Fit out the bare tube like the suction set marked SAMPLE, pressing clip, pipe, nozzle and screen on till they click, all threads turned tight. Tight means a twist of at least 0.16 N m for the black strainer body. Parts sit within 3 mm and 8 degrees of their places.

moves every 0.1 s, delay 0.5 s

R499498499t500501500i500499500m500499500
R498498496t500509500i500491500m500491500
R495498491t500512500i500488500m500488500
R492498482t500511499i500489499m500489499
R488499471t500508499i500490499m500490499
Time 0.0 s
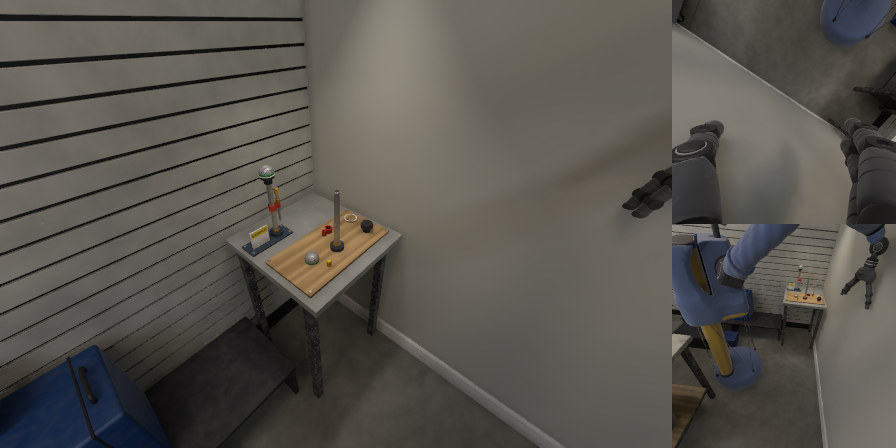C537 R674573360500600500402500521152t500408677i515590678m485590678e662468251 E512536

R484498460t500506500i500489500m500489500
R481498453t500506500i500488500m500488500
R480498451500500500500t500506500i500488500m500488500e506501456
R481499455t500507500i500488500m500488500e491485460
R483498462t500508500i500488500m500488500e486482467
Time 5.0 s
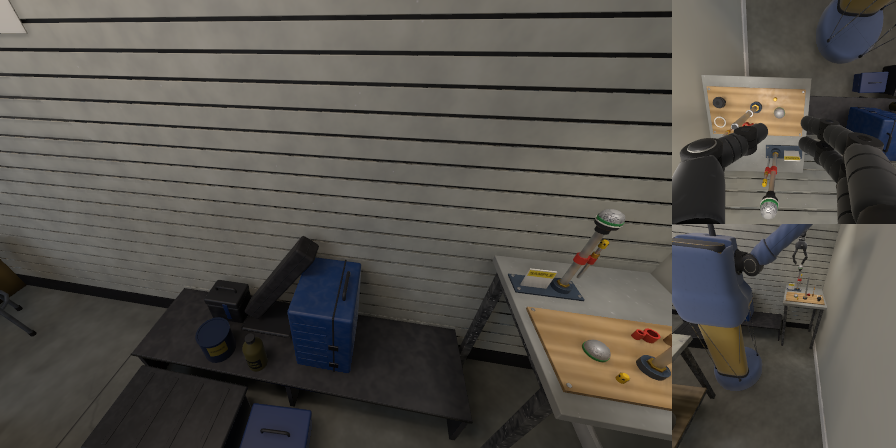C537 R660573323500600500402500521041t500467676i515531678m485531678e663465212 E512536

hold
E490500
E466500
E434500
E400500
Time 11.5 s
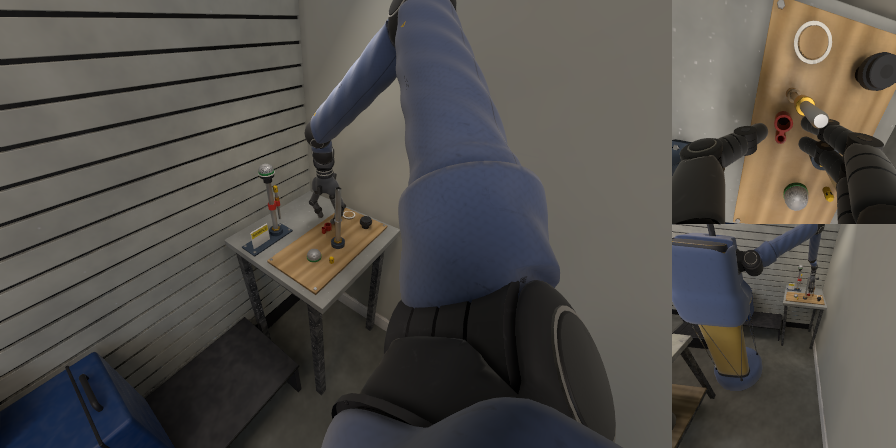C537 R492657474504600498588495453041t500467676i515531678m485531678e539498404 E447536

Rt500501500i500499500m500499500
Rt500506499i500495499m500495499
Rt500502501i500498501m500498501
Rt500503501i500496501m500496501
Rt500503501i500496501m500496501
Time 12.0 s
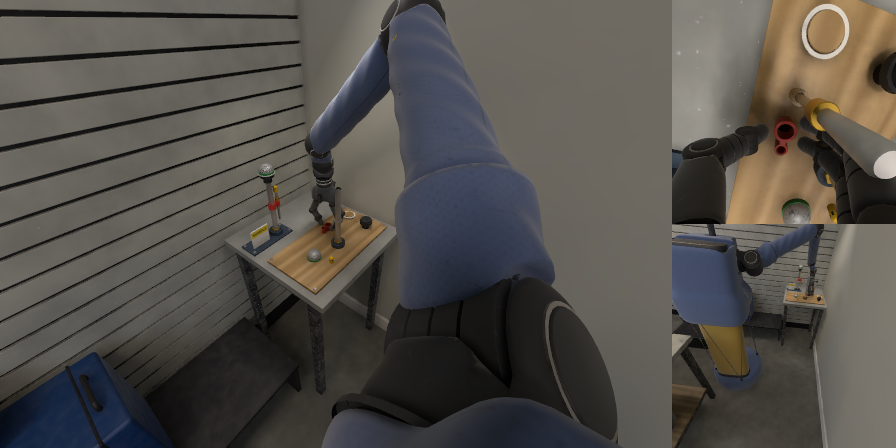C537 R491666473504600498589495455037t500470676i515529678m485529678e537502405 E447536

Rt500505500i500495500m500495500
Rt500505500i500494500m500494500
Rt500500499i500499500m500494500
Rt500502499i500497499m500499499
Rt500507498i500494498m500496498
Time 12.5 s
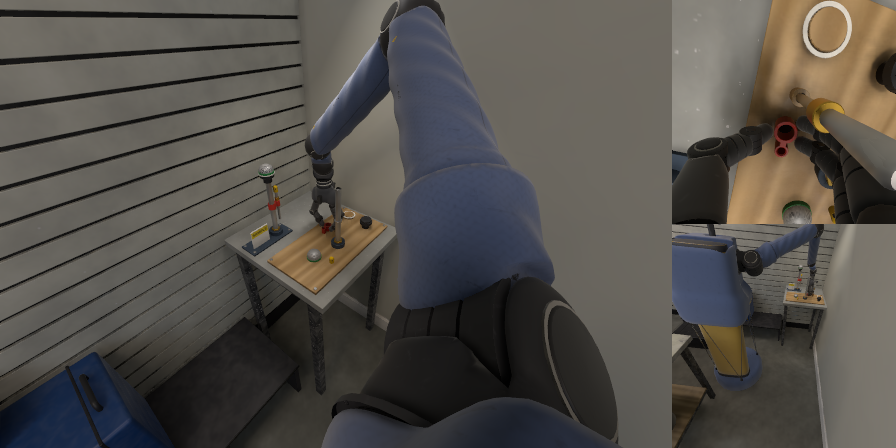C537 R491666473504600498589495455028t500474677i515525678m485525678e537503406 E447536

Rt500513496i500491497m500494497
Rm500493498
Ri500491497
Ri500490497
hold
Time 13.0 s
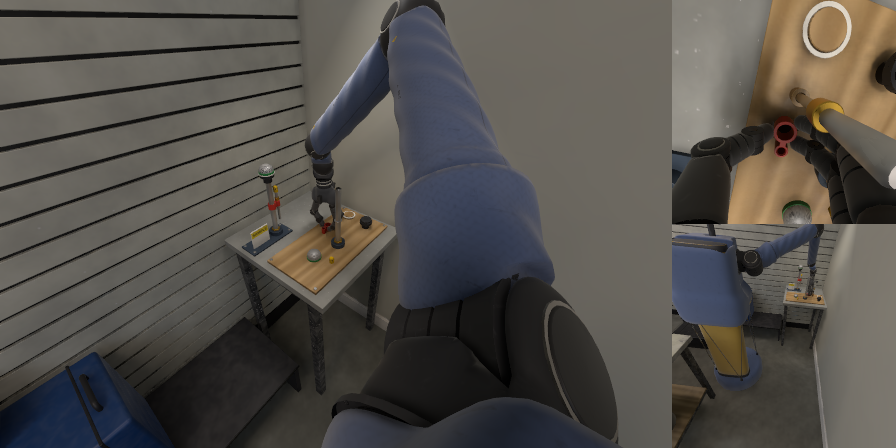C537 R491666473504600498589495455022t500476677i515522679m485519679e537503406 E447536

hold
R500493499
R500487499500501500500
R500478499500509500500
R501471498501519500500
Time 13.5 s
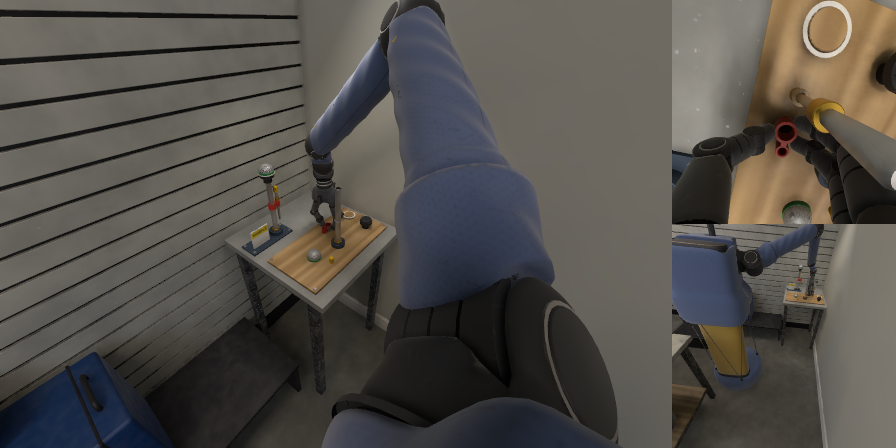C537 R491666473504600498589495455020t500478677i515522679m485519678e537503406 E447536

R501465497502528501500m500493497
R501463497501533501500t500512496i500489496m500492497
R501465497501535500500t500513495i500488496m500491497
R501467497501536500500t500514495i500487496m500490497
R501468496501537500500
R502469495500537501500
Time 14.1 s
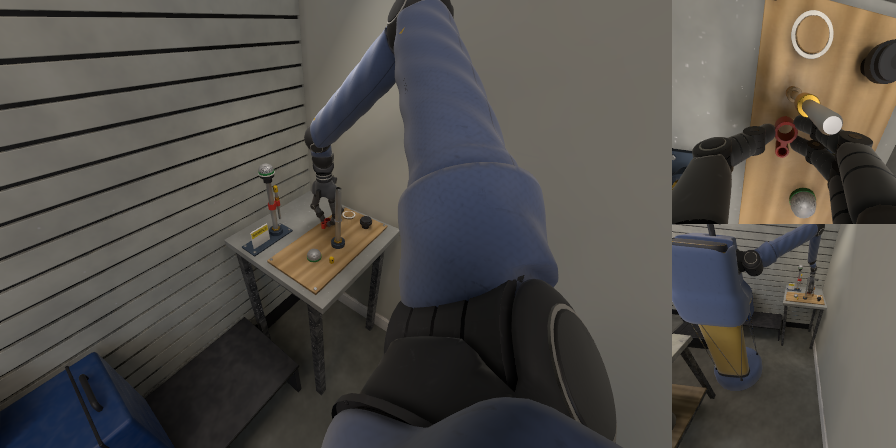C537 R492658473504600498583496444020t500478677i515522679m485519678e541499404 E447536

R502471494500537501500
R503472494500537500500
R503473494500537500500
R502473493500536500500
R503473492500536501500
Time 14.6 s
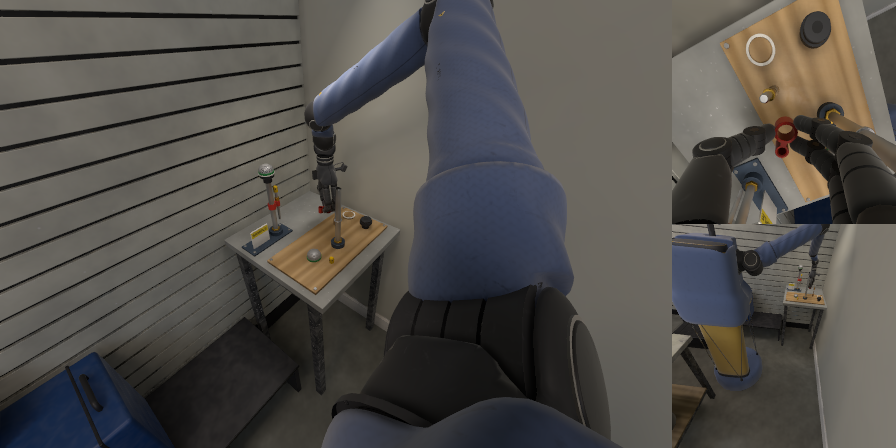C537 R492641472502600499533499405019t500478677i515522679m485519678e555495400 E447536

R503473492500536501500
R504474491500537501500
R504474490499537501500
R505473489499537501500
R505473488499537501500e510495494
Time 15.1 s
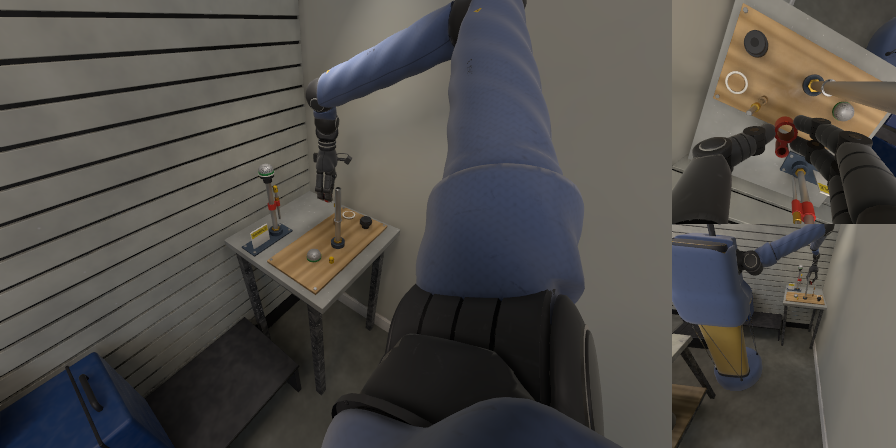C537 R493626469499600500460500408019t500478677i515522679m485519678e569496397 E447536

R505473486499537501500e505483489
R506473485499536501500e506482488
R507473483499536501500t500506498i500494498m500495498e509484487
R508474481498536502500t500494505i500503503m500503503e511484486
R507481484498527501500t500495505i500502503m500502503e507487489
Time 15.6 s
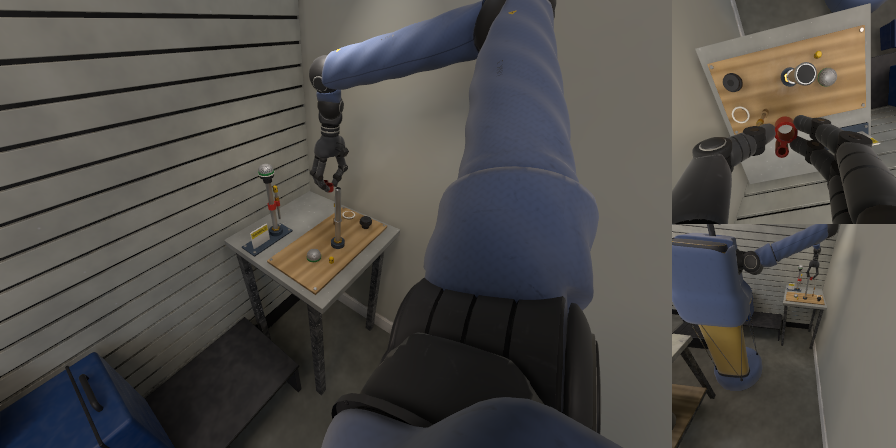C537 R495614465497600501415498448019t500478677i515522679m485519678e578498395 E447536

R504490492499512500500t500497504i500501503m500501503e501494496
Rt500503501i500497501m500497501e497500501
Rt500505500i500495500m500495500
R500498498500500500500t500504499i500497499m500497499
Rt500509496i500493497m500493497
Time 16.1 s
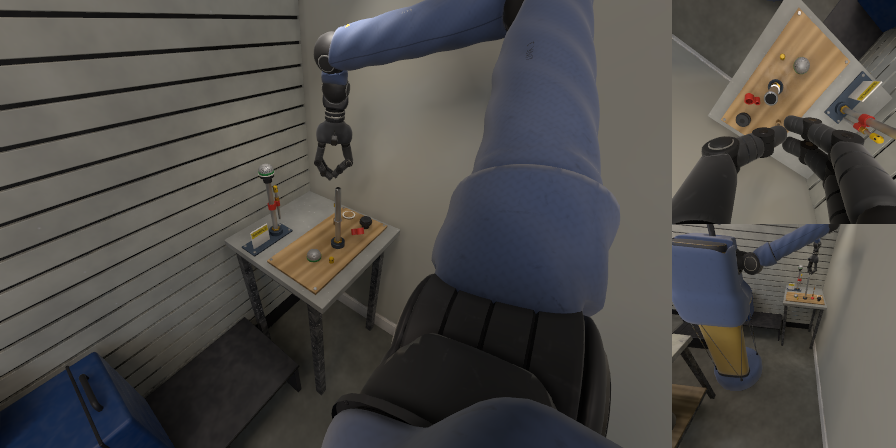C537 R498600458496600502401495512000t500491673i515509675m485509675e585489387 E447536

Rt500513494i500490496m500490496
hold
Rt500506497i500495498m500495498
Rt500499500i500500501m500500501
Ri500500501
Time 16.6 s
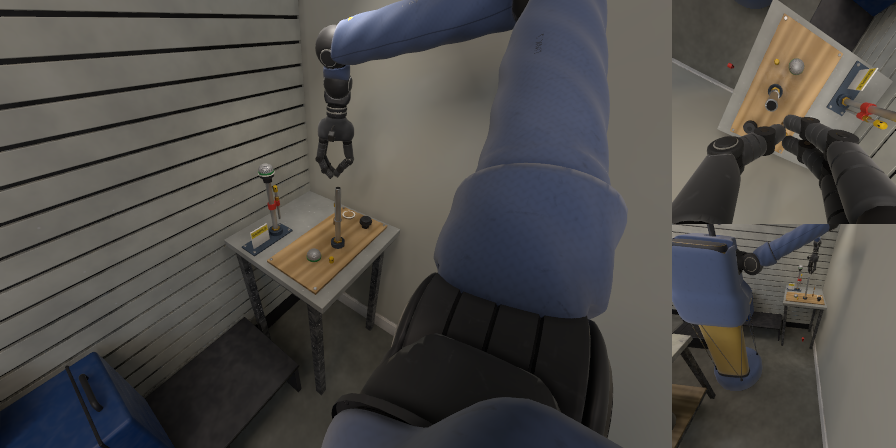C537 R499598456496600502403495523000t500491676i515508678m485508678e586487385 E447536

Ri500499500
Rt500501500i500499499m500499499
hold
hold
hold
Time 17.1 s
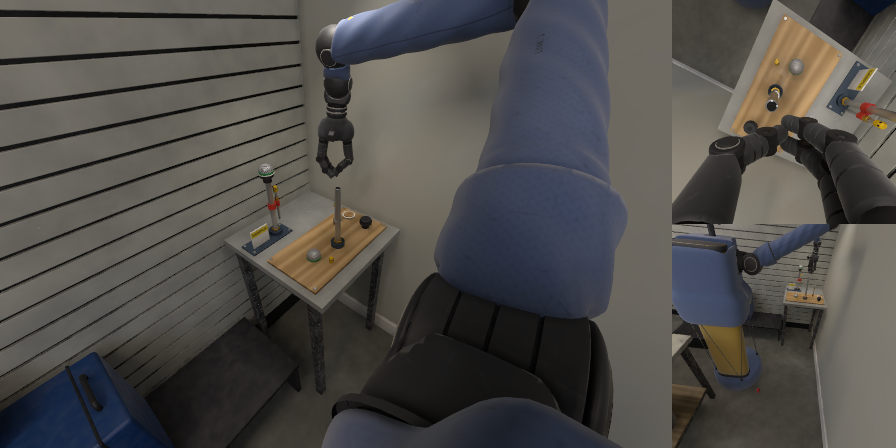C537 R499598456496600502403495523000t500494675i515506677m485506677e586487385 E447536

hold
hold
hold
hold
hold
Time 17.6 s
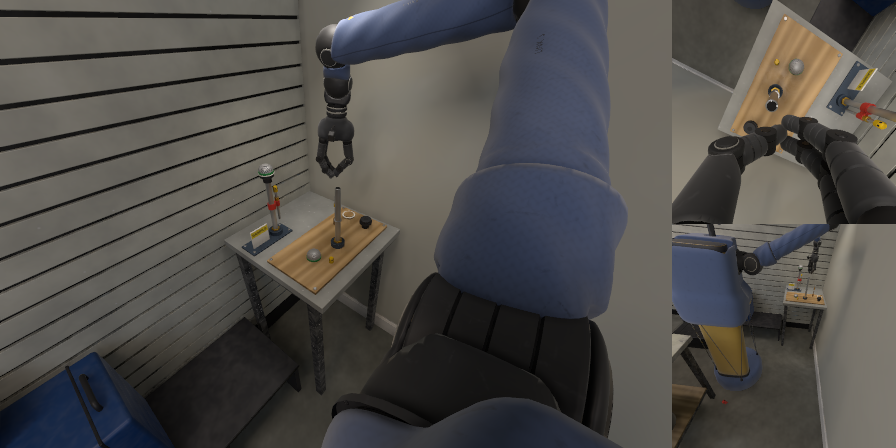C537 R499598456496600502403495523000t500493676i515506677m485506677e586487385 E447536

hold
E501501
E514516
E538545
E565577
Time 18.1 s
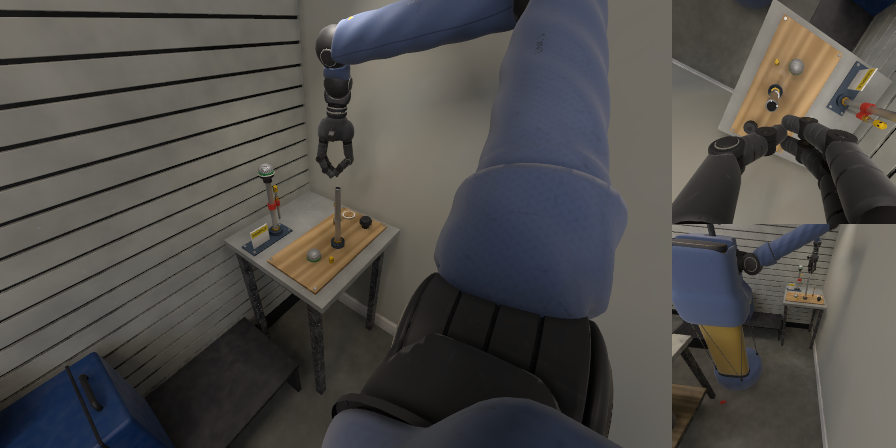C537 R499598456496600502403495523000t500493676i515506677m485506677e586487385 E447536

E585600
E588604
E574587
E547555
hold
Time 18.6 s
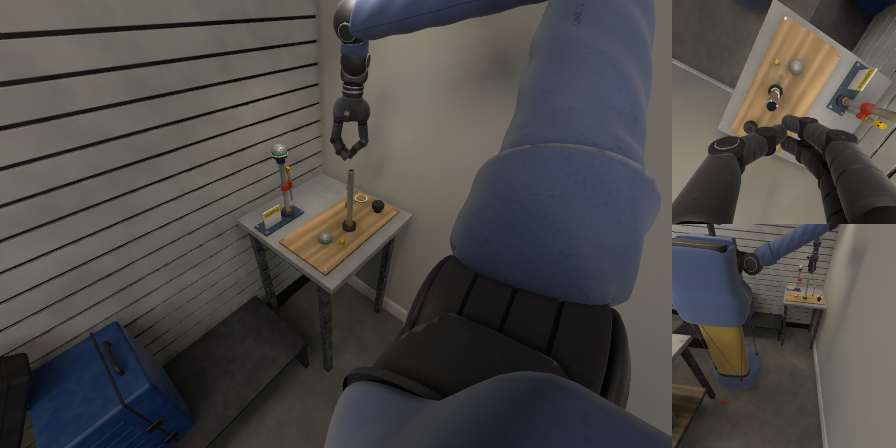C542 R518596456496600502405495531000t500493676i515506677m485506677e598485379 E451542

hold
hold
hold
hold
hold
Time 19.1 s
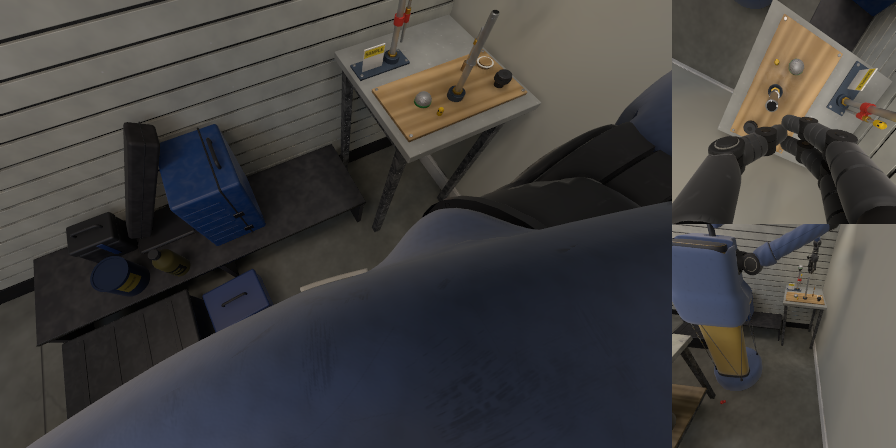C568 R601588440497600503423495564000t500493676i515506677m485506677e647477338 E473568

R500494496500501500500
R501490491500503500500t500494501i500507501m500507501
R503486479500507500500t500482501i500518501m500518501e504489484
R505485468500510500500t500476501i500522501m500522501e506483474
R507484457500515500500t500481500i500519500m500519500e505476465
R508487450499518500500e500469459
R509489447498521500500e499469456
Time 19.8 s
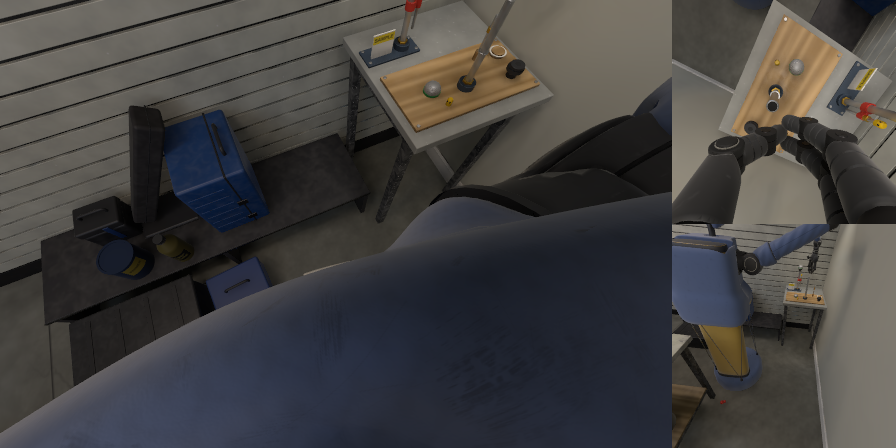C569 R605586437497600503426495567000t500492676i515507678m485507677e650477334 E474569

R509490447498523501500e509485458
R510492447498524501500e517499458
R511493446498524501500e519504458
R510494446498525500500e516504458
R509492445498526500500e513502456
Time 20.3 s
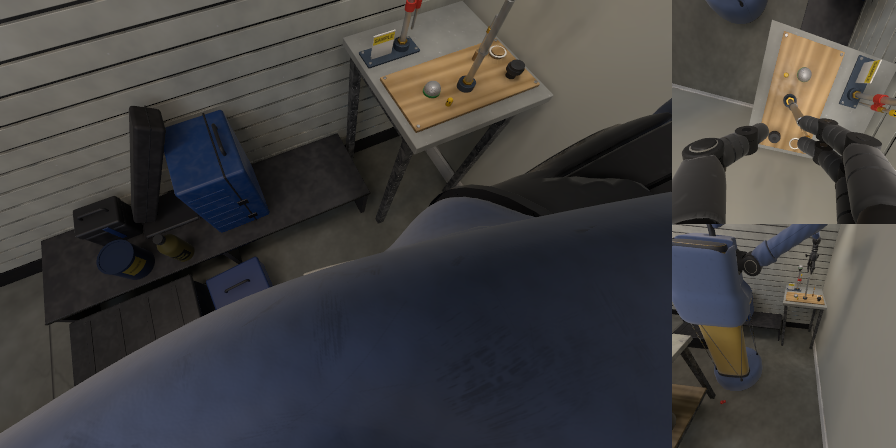C569 R608581419498600504444496583040t500468677i515530678m485530678e651466319 E474569

R508493444497525500500
R509493443498524500500
R509495447498521499500
R509495451498518500500
R507496460498513500500
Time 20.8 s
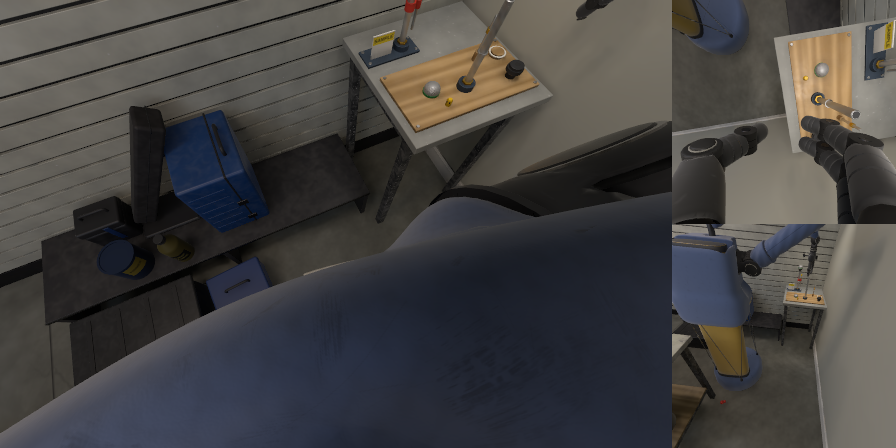C569 R614578391499600503486497599041t500467677i515531678m485531678e658462294 E474569

R506497468498510500500
R503498478498506500500
R501498486499503500500
R501498493499502499500
hold
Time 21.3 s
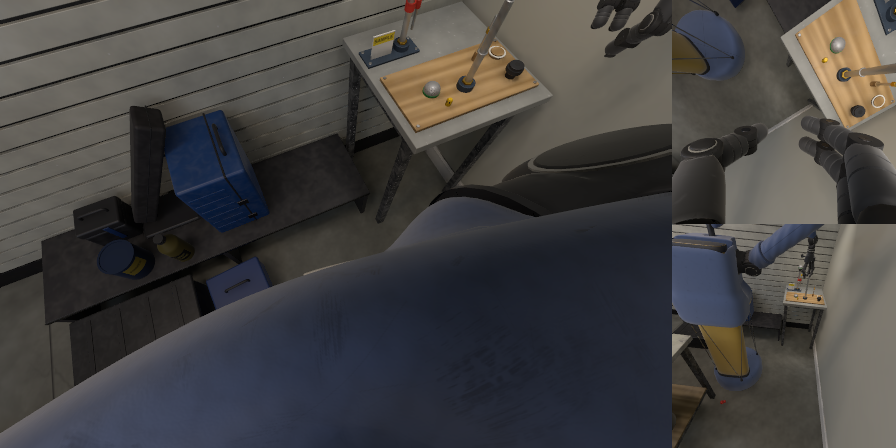C569 R619576364499600502524498597041t500467677i515531678m485531678e663463267 E474569

hold
hold
hold
hold
hold
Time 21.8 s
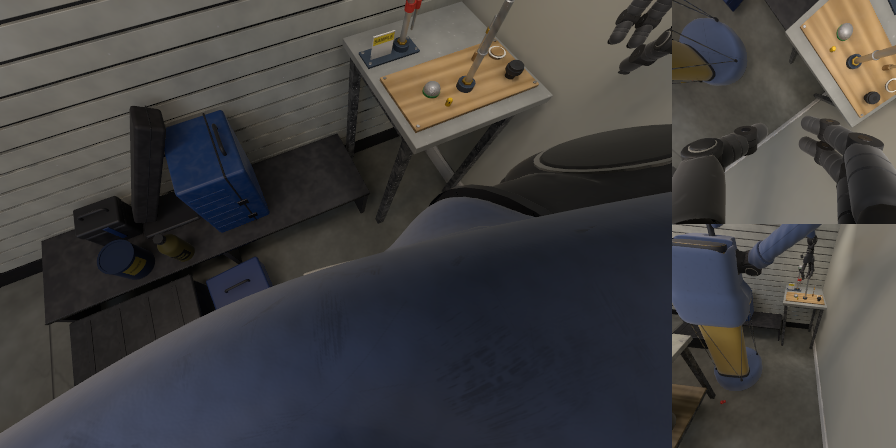C569 R620575355500600500532500595041t500467677i515531678m485531678e663463257 E474569

hold
R499499500
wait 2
R499504499t500498500i500501500m500502500
R499511500501499500500t500490500i500510500m500510500e504505504
R499522500500497500500t500482500i500518500m500518500
R499532500500495500500t500479500i500522500m500521500
R499543501500490500500
R499549502501484500500
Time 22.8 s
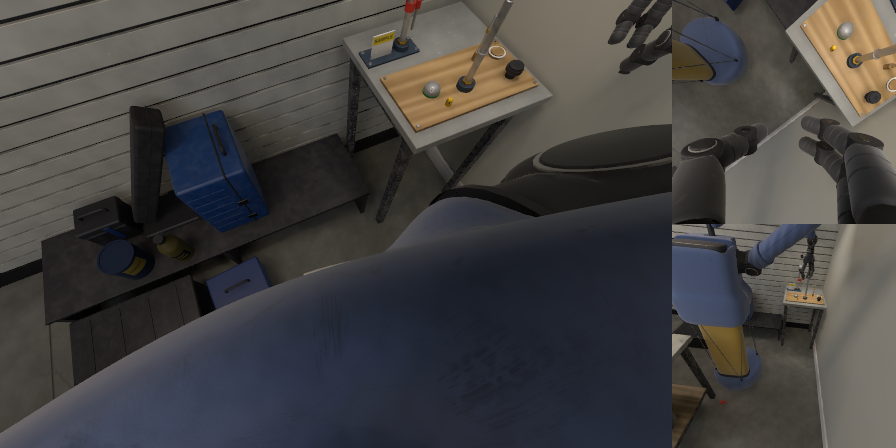C569 R620575356500600500532500595041t500467677i515531678m485531678e662463257 E474569

R499553502501478500500
R499554501501473499500
R499553501501469499500
R499553501501466499500
R500553501500464499500
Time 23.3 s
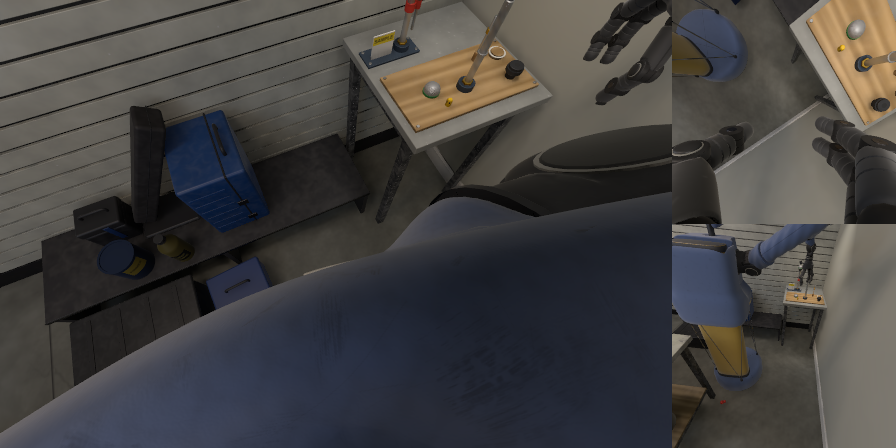C569 R621590356500600500524500597084t500446677i515553678m485552678e667469263 E474569

R500552501500463499500
R500552501501462499500
R500551501501462499500
R500551501501463500500
R500552501501464500500
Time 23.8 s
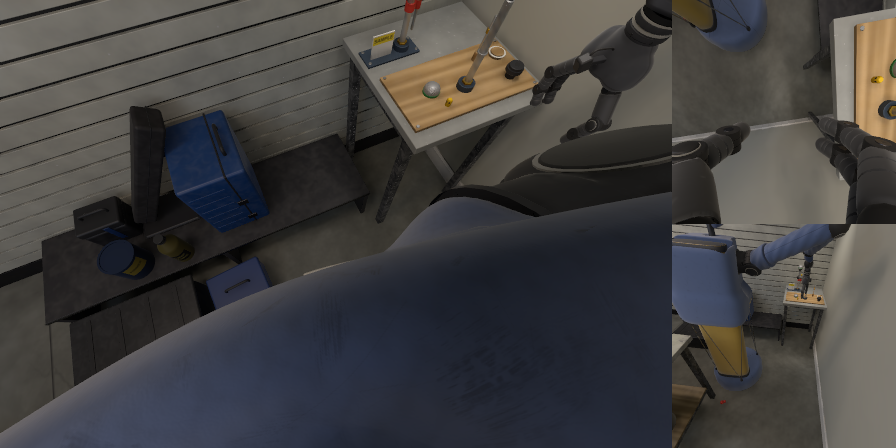C569 R620619358499600500474500597089t500444677i515555678m485555678e673481277 E474569

R500553501501465499500
R499554501501467499500
R500553502501471500500
R500552501501476500500
R500548501501482499500e502536522
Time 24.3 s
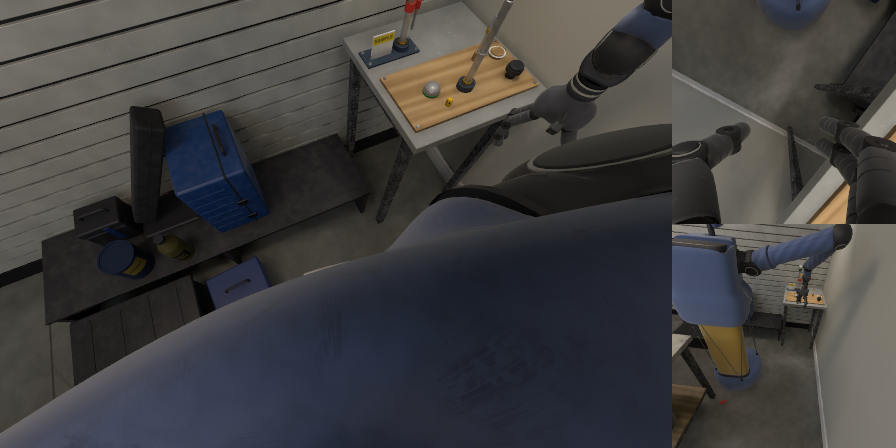C569 R621647358500600500418500558089t500444677i515555678m485555678e677494293 E474569

R500543500501487499500
R500534500501492500500
R500526499501496500500
R500517500
R499509500
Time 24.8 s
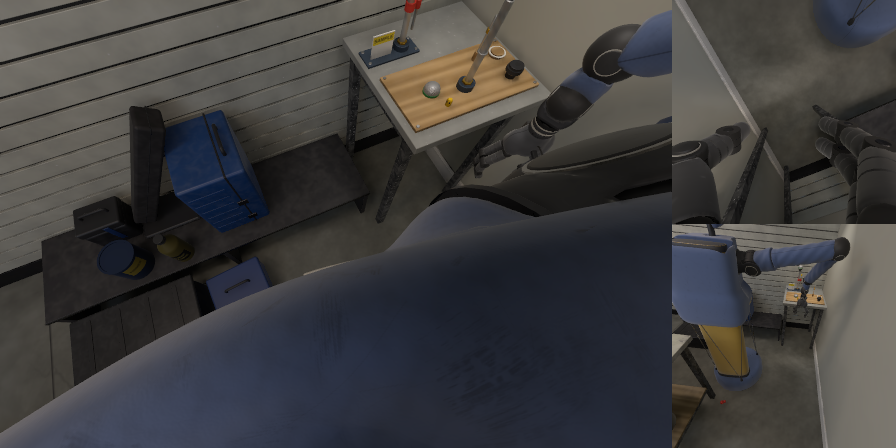C569 R621679360499600499400499502089t500444677i515555678m485555678e678516311 E474569

R500503499
hold
R500499499500499500500
hold
hold
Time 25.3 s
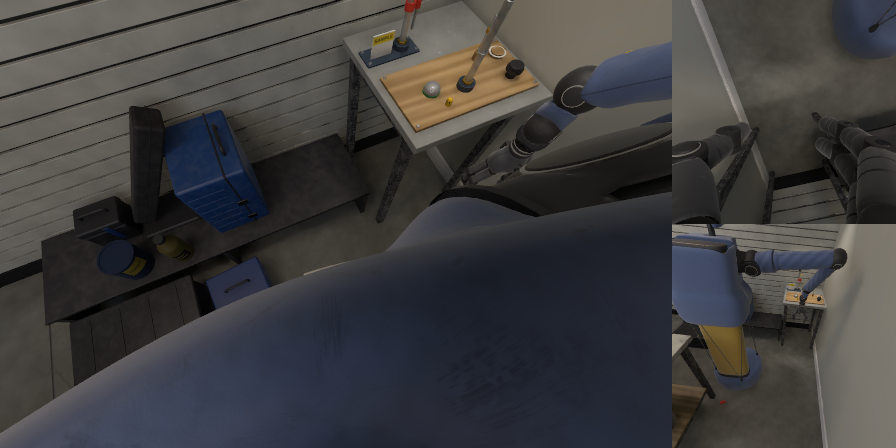C569 R621694360500600500400500491089t500444677i515555678m485555678e678524317 E474569

R499498499
hold
hold
hold
R500498499
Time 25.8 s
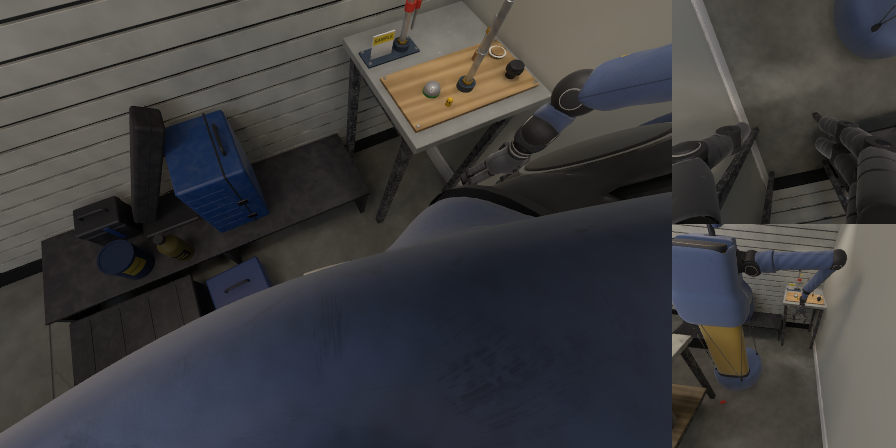C569 R621695360500600500400500490089t500444677i515555678m485555678e678525317 E474569

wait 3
R497504498t500491500i500508500m500509500
R494510496t500483500i500517500m500517500
R490521494500498500500t500476500i500523500m500523500
R486531493501496501500t500474500i500526500m500526500
R481541491502491503500i500520499m500520499
R479547490503487505500
R478549488504482506500t500496500i500503500m500503500
R478550488506479507500
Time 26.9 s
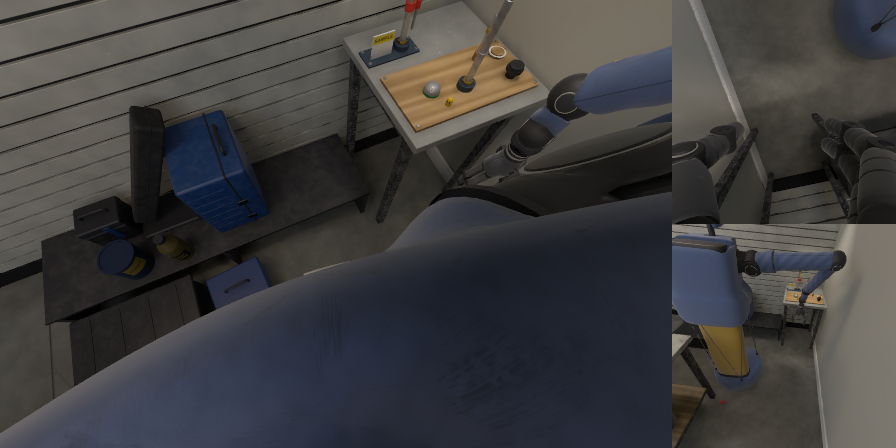C569 R619700359500600500401500489121t500427677i515571679m485571679e677529320 E474569

R478550488507477508500
R478551488508475508500
R478550488510474508500
R478551488511474508500
R479550489511475508500
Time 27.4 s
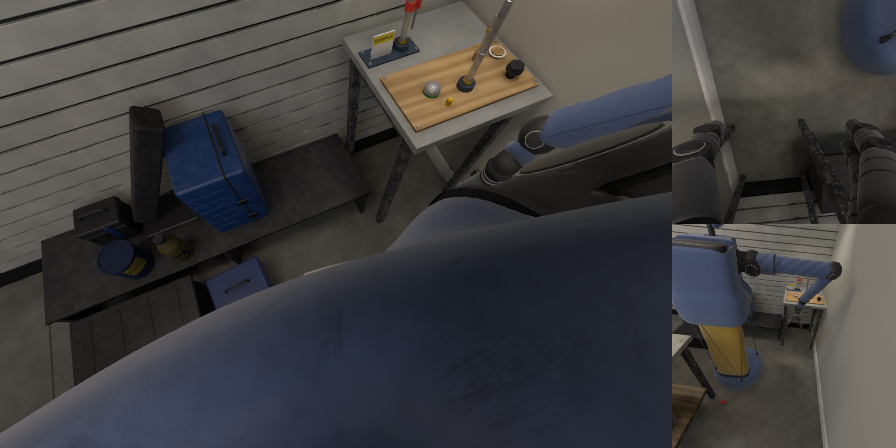C569 R608725354490599504407492464152t500408677i515591678m485591678e675548327 E474569

R479551488511477507500e486551504
R478551489511479506500
R478550489511482505500
R479546489509486504500
R481542490507490503500
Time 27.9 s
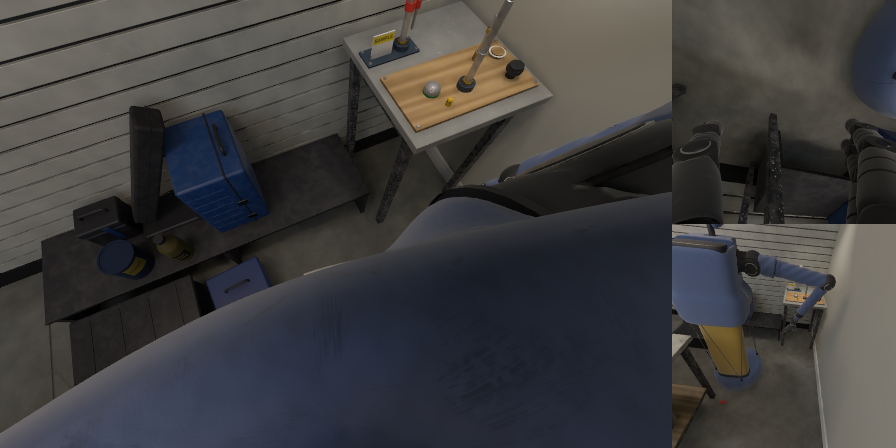C569 R597750349474596510431489428152t500407677i515591678m485591678e671567331 E474569

R485534493505494501500
R488526493503497500500
R491517496
R495510498
R498504499500500500500
